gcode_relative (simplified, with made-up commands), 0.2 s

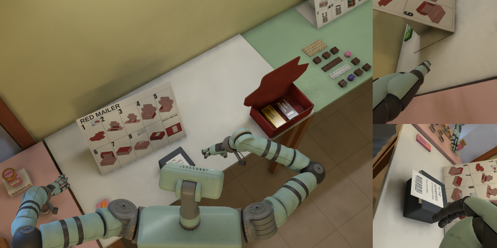R 413 -95 913, 14 0 -99, 0 100 0, 68, tips 13 -1 105, 18 80 105, 3 79 105. L 248 562 851, -8 17 -98, -95 27 13, 24, tips 46 -87 62, 22 -118 84, 4 -129 85. Base. Camera -268 -10 2404, 49 2 -87, 2 -100 -1

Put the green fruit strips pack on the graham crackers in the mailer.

T1 G91 G1 X-0.4 Y0.0 Z0.2 A0.0 B0.0 C0.0 S68.2
T2 G91 G1 X-0.4 Y0.0 Z0.1 A0.0 B0.0 C0.0 S23.9
M100 (base) -1.9 16.2 -0.8
